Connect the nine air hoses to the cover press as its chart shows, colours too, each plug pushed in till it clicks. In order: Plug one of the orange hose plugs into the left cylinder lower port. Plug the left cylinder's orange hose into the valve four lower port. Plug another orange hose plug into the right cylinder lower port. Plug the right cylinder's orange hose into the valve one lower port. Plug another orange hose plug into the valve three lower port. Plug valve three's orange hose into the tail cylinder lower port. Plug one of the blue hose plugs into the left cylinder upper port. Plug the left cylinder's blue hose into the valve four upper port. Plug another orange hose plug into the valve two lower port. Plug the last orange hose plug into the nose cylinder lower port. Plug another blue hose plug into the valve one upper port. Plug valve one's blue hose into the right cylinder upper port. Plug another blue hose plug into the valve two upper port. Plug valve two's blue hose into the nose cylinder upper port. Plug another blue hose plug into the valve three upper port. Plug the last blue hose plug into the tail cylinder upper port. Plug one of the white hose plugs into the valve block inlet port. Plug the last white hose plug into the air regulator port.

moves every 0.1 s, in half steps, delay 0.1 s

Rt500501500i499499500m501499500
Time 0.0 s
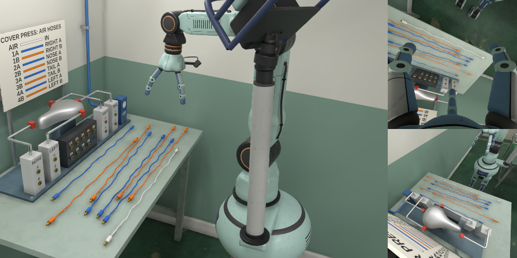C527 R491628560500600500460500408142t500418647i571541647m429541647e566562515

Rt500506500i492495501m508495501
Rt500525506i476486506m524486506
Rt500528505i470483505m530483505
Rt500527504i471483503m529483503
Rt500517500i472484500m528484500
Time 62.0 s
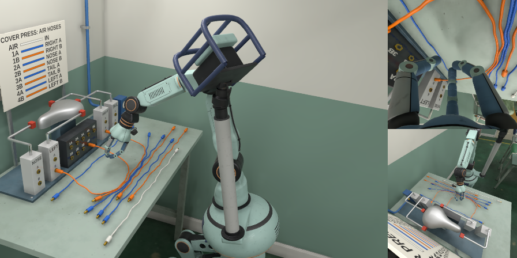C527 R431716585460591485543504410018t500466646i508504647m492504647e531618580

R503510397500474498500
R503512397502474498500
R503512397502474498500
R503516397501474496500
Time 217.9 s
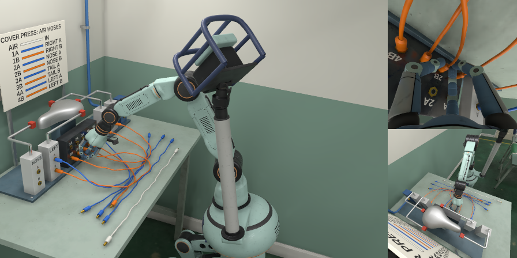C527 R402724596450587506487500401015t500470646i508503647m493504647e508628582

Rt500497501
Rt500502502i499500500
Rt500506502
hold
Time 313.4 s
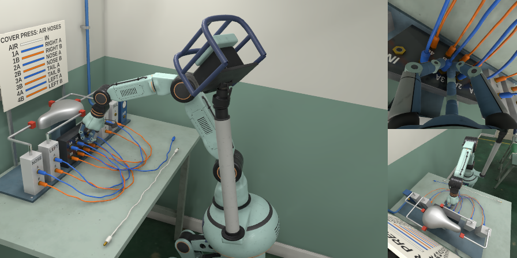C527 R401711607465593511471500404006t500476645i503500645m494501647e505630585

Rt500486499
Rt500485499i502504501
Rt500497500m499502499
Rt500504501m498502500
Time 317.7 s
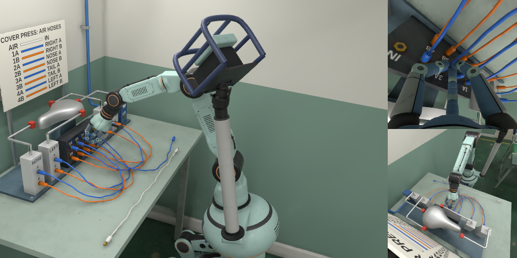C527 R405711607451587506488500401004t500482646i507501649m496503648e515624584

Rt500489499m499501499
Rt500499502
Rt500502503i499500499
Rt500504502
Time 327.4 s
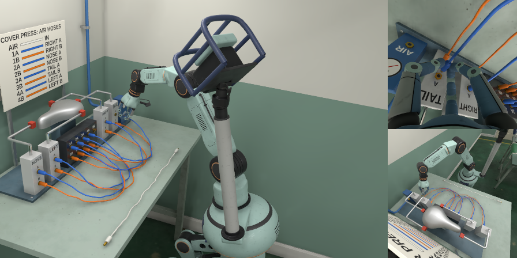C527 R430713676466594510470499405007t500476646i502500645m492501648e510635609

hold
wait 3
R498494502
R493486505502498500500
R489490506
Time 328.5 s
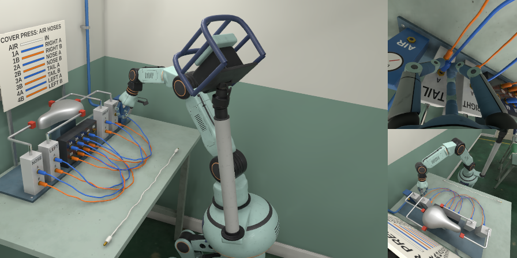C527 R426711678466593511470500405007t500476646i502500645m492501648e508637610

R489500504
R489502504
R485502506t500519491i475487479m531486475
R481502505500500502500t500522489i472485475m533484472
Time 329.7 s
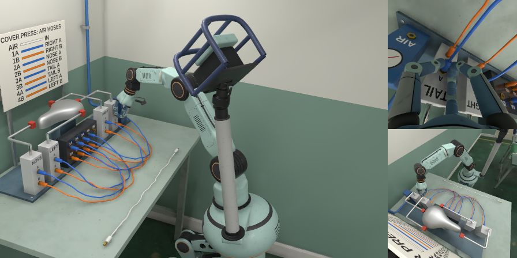C527 R424711679466593511470500405006t500476645i504500645m494501647e506639612

Rt500485499m499503499
hold
Rt500491500m500502499
R498502500t500502501m498502500
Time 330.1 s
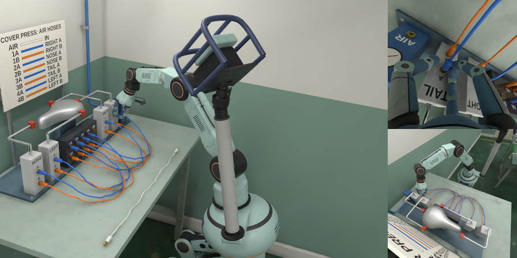C527 R423711679465593511470500405019t500462644i508503647m494503646e506639612

Rt500506501m497503501
Rm496503501
hold
Rm496502502
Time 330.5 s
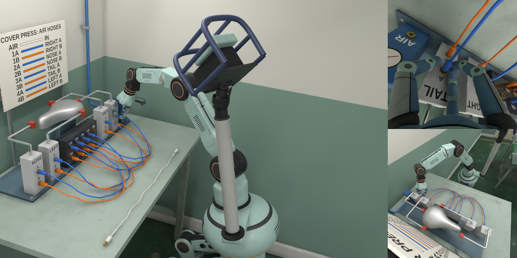C527 R423712679465593511470500405017t500467645i508504647m493505646e506639612

Rt500501500m496501502
Rm496499502
Rm497498501
R498500500t500502501i496498500m505496499
R507500497502496502500m505497499
R517502495503490507500t500503501
R525500496502486511500t500504501
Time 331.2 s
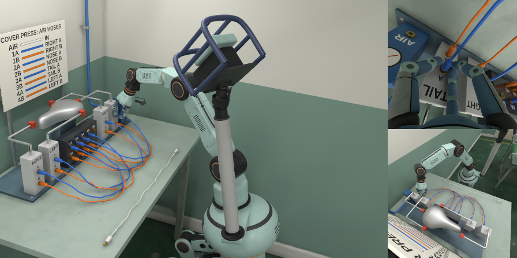C527 R423712679464593511472500404014t500469646i506503647m493503648e507638611

R527500498504484515500t500504500
R518500499504482515500t500505500
R512500500502484512500t500506500
R504500501501490508500
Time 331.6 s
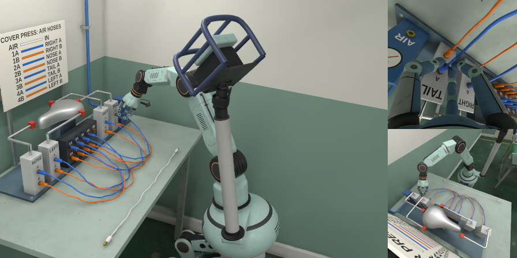C527 R428712678454588508483500401011t500474647i506502648m493503648e512634609

R502502502t500505500
Rt500505500
Rt500505500
Rt500501500i495498499
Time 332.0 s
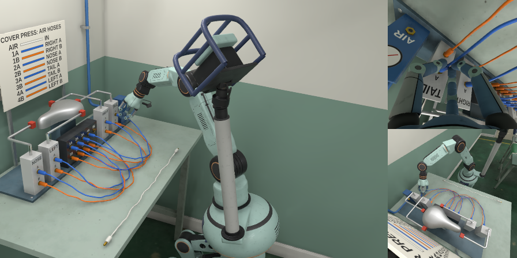C527 R429712678450587506488500401007t500480647i506502648m493503648e513633610

Rt500506497i489495494m512494494
R498500502t500506497
R493500503
R487500504
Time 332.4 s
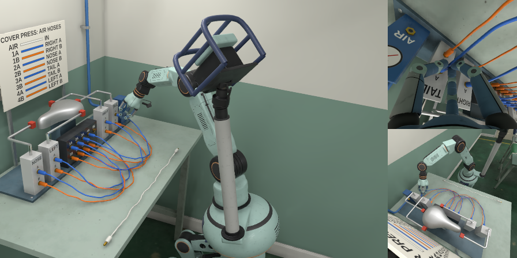C527 R428712678450587506487500401004t500482646i506501648m495502648e513634610

R481502505
R479502505
R477500504
R473500504
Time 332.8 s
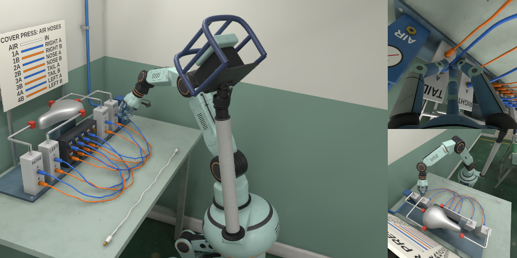C527 R427712679451587506487500401004t500483646i508502648m497504647e512635611

R473500504
hold
hold
hold
R496502499
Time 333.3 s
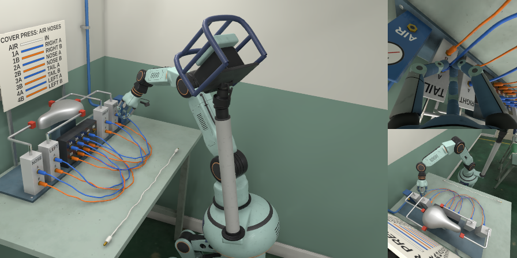C527 R426711679451587506487500401004t500484645i509502648m498504647e511636611

R507502497
R507502497
R504502499
hold
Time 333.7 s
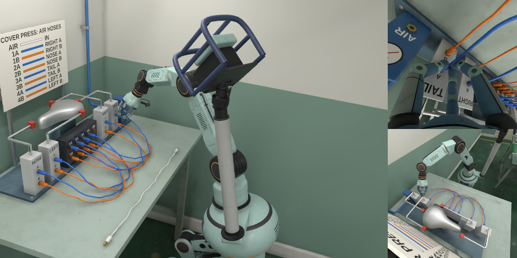C527 R427711679450587506487500401003t500483646i507501648m496503648e512634610

hold
Rt500485500i500503499m497501499
Rt500477499
Rt500479497
Rt500488499
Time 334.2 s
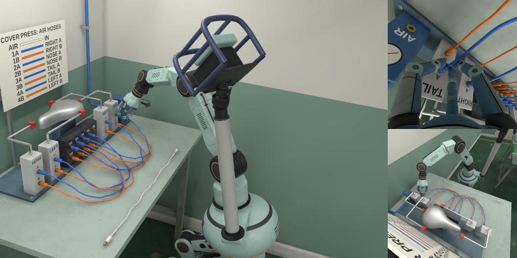C527 R427711679450587506488500401013t500472646i507503647m494504647e512634610

Rt500500501
Rt500504502
Rt500505502
hold
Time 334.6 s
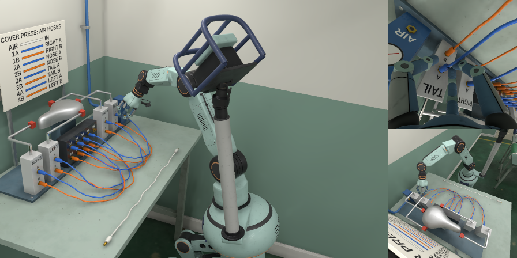C527 R427711679450587506488500401020t500463645i507504647m493504647e512634610

hold
hold
hold
R505490497
R510482491
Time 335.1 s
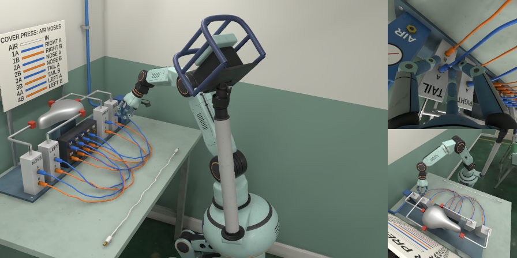C527 R427711679450587506488500401018t500466647i507504647m493504647e512634610

R516476474
R524476455
R525476431500492500500
R523482411500482498500
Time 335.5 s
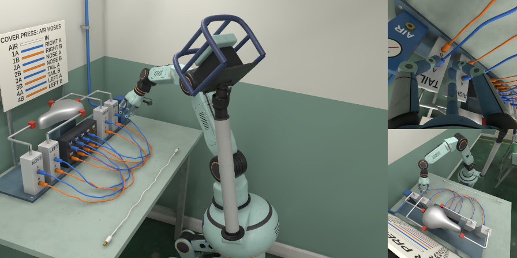C527 R431706673450586506487500401018t500466647i507504647m492504647e516630605

R520488402501478496500
R519490398501478496500
R517494397498476498500
R515496399498476498500
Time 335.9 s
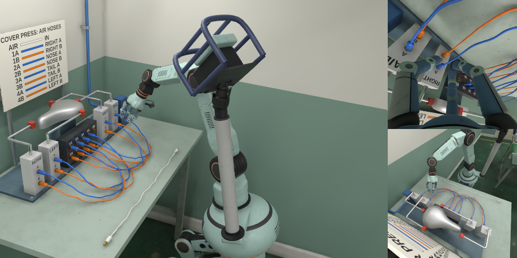C527 R436703652451587500502501400018t500466647i507504647m492504647e524622592

R513498397501476496500
R513498399501478496500
R511500398500478498500
R511502398500476498500
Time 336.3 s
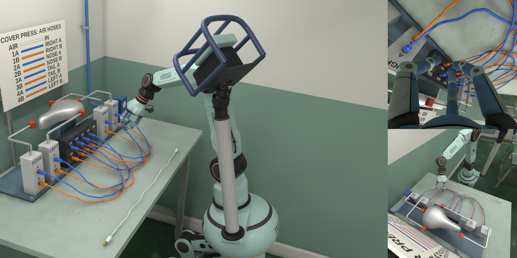C527 R439703630453588493519502402018t500466647i507504647m492504647e532618583

R511502396500476498500
R511502398498478498500
R511502398499478496500
R510504400500476498500
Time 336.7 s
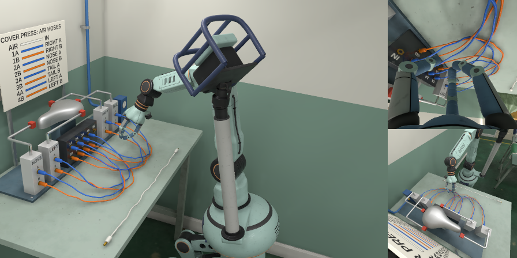C527 R442703607456589486536502407018t500466647i507504647m492504647e540615577

R508506400500476498500
R509506398500478498500
R509506398500478498500
R509508398500476498500
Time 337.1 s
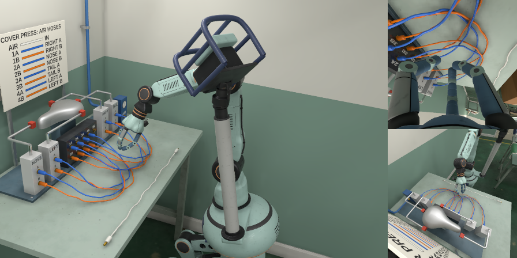C527 R444704584461590480551503414018t500466647i507504647m492504647e546614576

R509510398500476498500
R508510400500478498500
R509510398500478500500
R509510398500478500500
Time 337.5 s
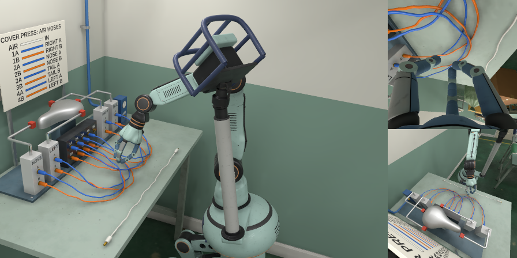C527 R447706562466591475565503424018t500466647i507504647m492504647e548614578

R509512398500476498500
R507514398500476498500
R507516398500478500500
R507518398502478500500
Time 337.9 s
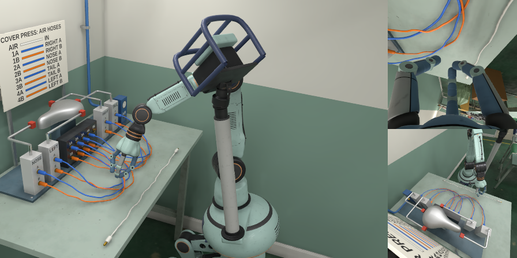C527 R449709539471591471577504437018t500466647i507504647m492504647e543615580

R508518400502478498500
R509520398500476498500
R507522398500476500500
R507526398500478500500
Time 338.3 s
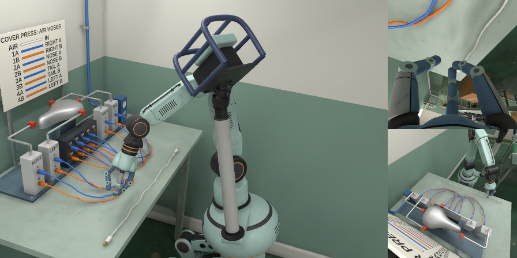C527 R452713517477592468587505451018t500466647i507504647m492504647e533617576

R508530400500478500500
R507532406500478500500
R507530420500484500500
R506526436500490500500
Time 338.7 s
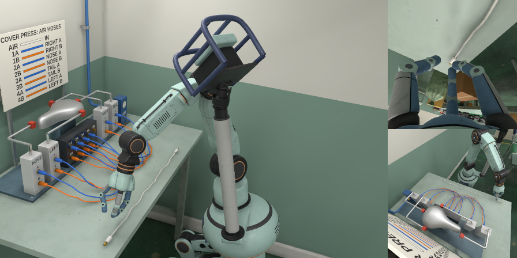C527 R454719495483593466594505466018t500466647i507504647m492504647e522620567

R505518458
R502512478
R502506490
hold
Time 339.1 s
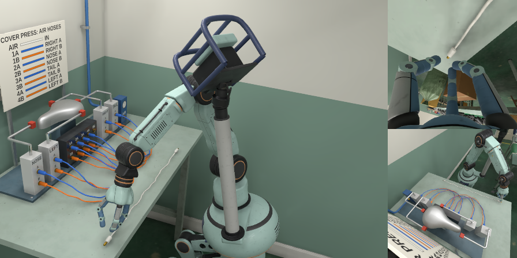C527 R455724485484593466595505470018t500466647i507504647m492504647e518623561

hold
R500500502
hold
hold
R502518500500502500500
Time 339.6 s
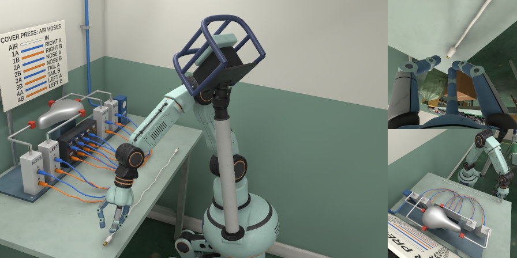C527 R455724484484593466595505470018t500466647i507504647m492504647e518623561

R504536499
R502546498
R502546500
R502538500500502500500
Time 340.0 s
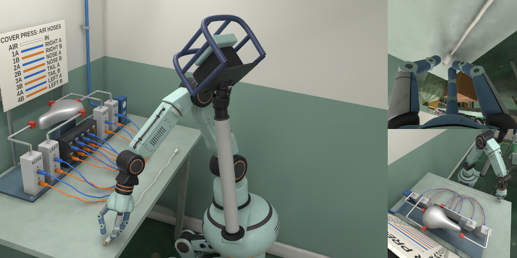C527 R456732484484593466595505470018t500466647i507504647m492504647e516624559

R502526500
hold
Ri504503502
R498506500i508505504
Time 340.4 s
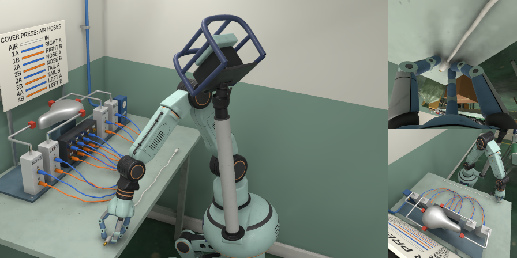C527 R456736484483592466595505469016t500466646i504502645m491504648e514625557

Rt500501500i511507505
Rt500502500i514508507
Ri517509508
Rt500500501i519509508m502500499
Rt500499500i520509508
Rt500505500i499499501m505498499
hold
Rm505498499
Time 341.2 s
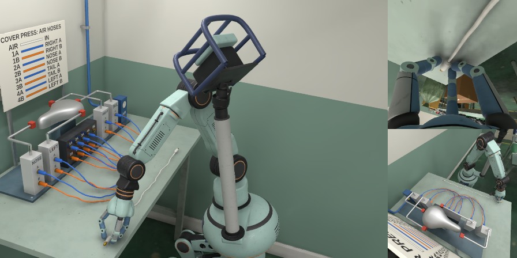C527 R456735484483592466595505469014t500469647i504503645m492504648e514625557

Rt500505500
Rt500505500
Rt500505500
Rt500505498i496498498m510496495
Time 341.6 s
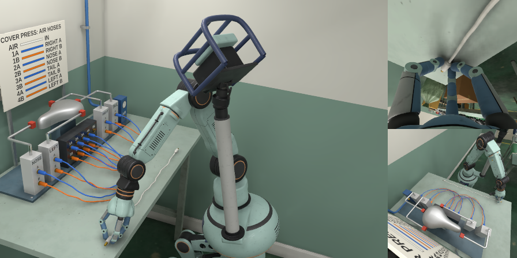C527 R456735484483592466595506469011t500474647i503502645m491503648e514625557

Rt500515493i484490488m523488484
Rt500524487i474484476m533482471
Rt500526486i471483472m536482467
Ri472484473m535482468
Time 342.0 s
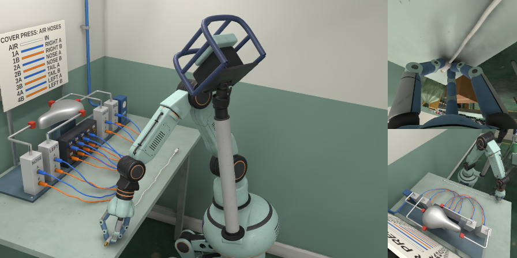C527 R456736484483592466595505469006t500477645i502501644m493501647e514626557

hold
Rm535483469
R500502500i473484474
R500492500
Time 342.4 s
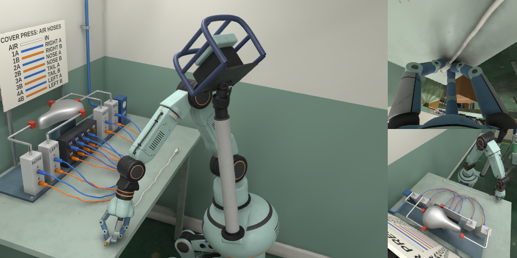C527 R456736484483592465595505469006t500477645i502501644m492501647e514626557

R498476502
R488458512500508500500t500522489i475485477m533484472
R477448527500516500500t500517493i480488484m527487480
R468440545500524498500
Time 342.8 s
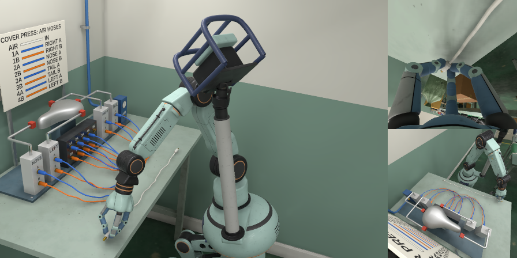C527 R454729486482592466593505465006t500477645i502501644m493501647e516624559

R463438563500530498500
R465442575500530500500
R468448582500530500500
R469454588500530498500t500520491i477487481m530486476
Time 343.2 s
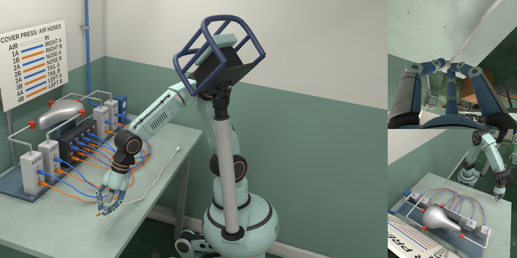C527 R446716500476592470584504446006t500476646i502501644m493501647e522621567

R471460591500532498500t500523488i474485477m533484472
R475468593500532500500t500525487i472484474m535483469
R476472595502530500500
R476476595502530498500
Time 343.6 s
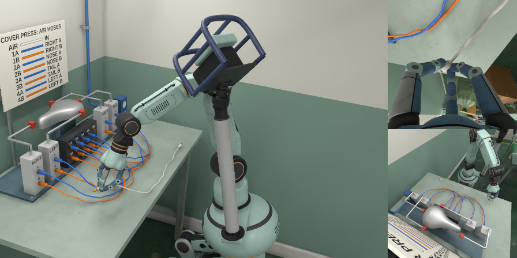C527 R440708521471593476569503427006t500477645i502501644m493501647e529618574

R476478597500532498500
R478482600500532500500
R480484600500530500500
R482488600502530498500
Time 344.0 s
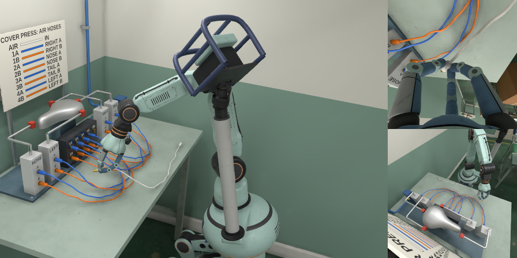C527 R434703543467593483550502413006t500477645i502501644m493501647e534617577

R480490600502532498500
R480492600500532500500
R480496600500530500500
R482498600500530500500
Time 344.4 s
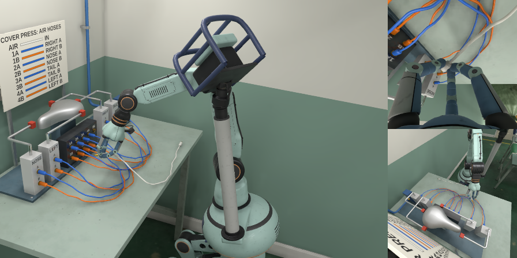C527 R430701565464593490528501404006t500477645i502501644m493501647e535616578

R482500600500532500500
R480502600502530500500
R480506600502530500500
R480510600500532500500
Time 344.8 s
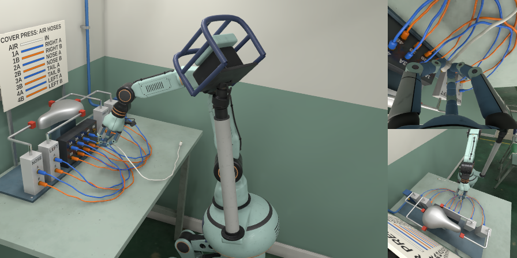C527 R425701587463593498506500400006t500477645i502501644m493501647e532617579

R478512600500532500500
R478518600500532500500
R476522597500530500500
R476528587502522500500
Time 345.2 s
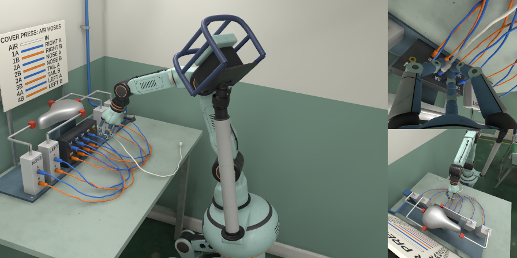C527 R420705610464593506482499402006t500477645i502501644m493501647e524620582

R477532577502516500500
R480532560
R483528542t500522489i475485477m533484472
R488520522t500520491i477487481m530486476
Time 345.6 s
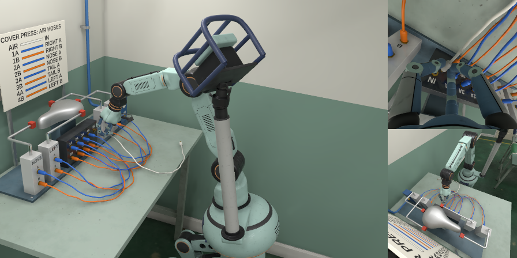C527 R415711625465593509473499404006t500477645i502501644m493501647e515625587

R494512509t500517492i480488484m527487479
R498506502
hold
R500500498500502500500
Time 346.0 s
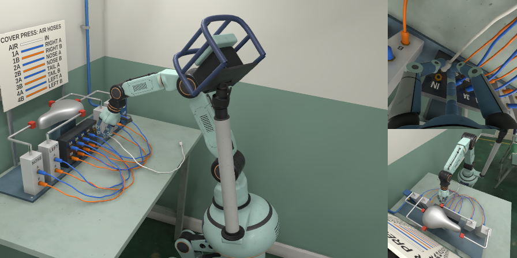C527 R414714627465593510473500404006t500477646i502501644m493501647e512627589

hold
R500500500
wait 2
R496490501500498500500
R489480504502496502500
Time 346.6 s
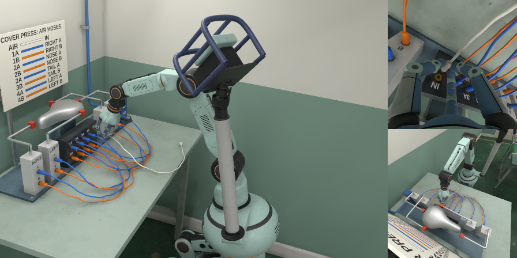C527 R414714627465593510472500404006t500477646i502501644m493501647e512627589

R487486506
R489496504
R489502502
R489500502
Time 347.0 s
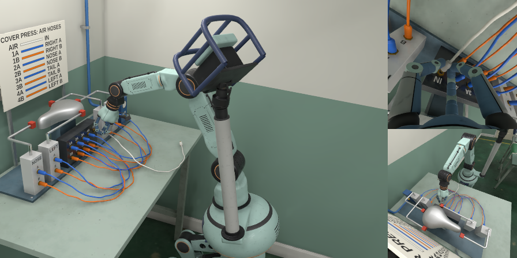C527 R412711628464593510474500404006t500477646i502501644m493501647e511627590

R489500502
R489502504
R487502504
R483502505t500520490i477487480m530486476
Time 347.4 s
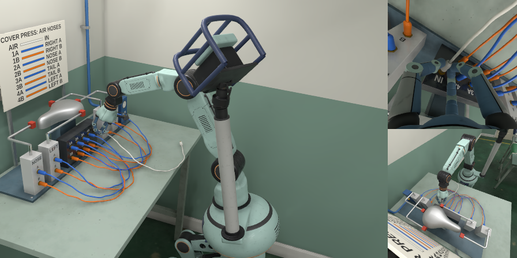C527 R410711629464593510474500404006t500477646i503501645m493501647e509629590

R483502505t500522489i474485477m532484473
R485502506t500525487i472484473m534483469
R485504504i471484473
hold
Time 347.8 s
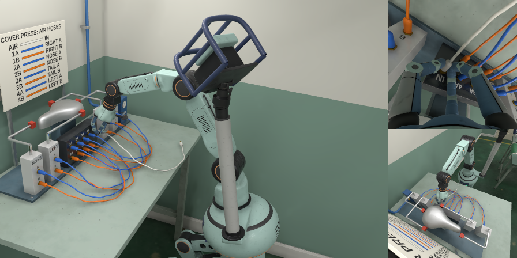C527 R408711629464593510473500404006t500477645i503501645m494501647e508630591

R491502503
R494502501
R494502501
hold
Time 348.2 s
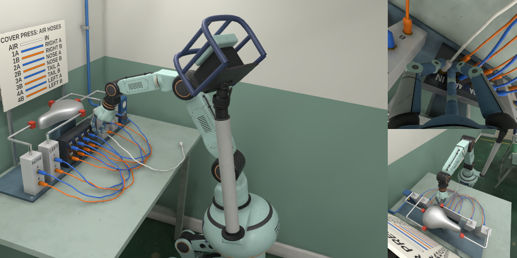C527 R408711629464593510473500404006t500477645i503501645m494501647e508630591

hold
Rt500488500i504503502m499503500
Rt500486499
Rt500488498
Rt500490500
Rt500499501m500501499
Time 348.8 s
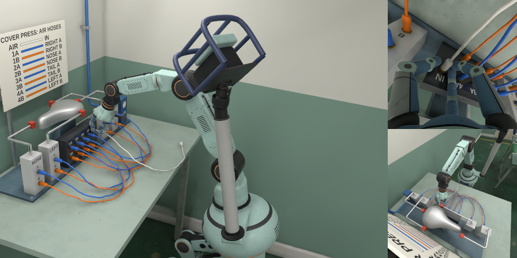C527 R407712629464593510474500404017t500466644i507503646m493504647e507630591

Rt500503502
hold
hold
hold
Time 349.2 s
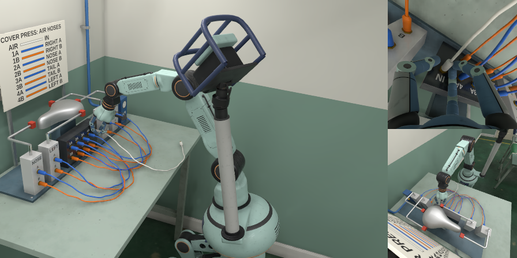C527 R407712629464593510474500404018t500466646i508504647m493504646e508630591

Rt500501500
Rm500499501
hold
R502500500t500503501i496498500m503498501
R509500497499496504500m504498500
R517500495501492508500t500504500
R523500496504488511500t500505500
